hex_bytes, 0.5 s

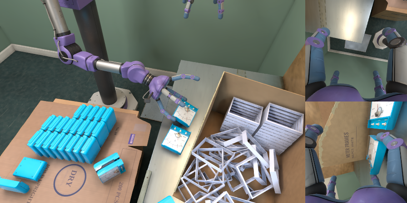R 138 724 605, 84 31 -45, 14 68 72, 195, tips 0 -124 170, 94 -3 181, -4 94 181, -124 0 170. L 233 444 967, 0 100 0, -75 0 -66, 195, tips 0 110 179, 110 0 179, 0 -110 179, -110 0 179. Camera 1615, -1 77 64, 100 1 0

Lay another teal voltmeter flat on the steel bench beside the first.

91D91780580080080011D800800800800800800800800800800800800800800800800800800000800800800800800800800800800800800800
